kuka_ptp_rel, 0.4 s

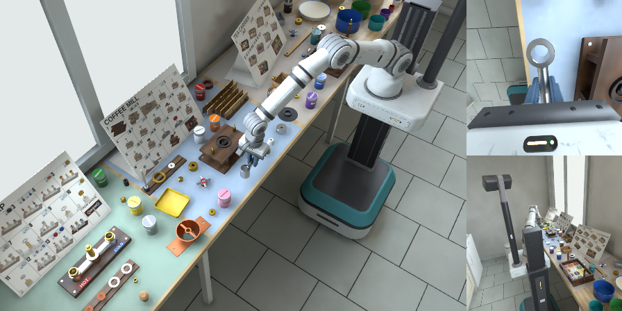R joints 24 58 68 0 53 -25, 681 -279 79, 1 0 -100, 2 -100 0, 17. Torso joints 595. Base. Camera 1570 230 1410, -51 -35 -78, -56 83 0

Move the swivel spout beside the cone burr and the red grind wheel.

PTP_REL {A1 4.09, A2 -10.34, A3 12.05, A4 0.02, A5 -1.70, A6 -4.10}
GRIP(0.0)
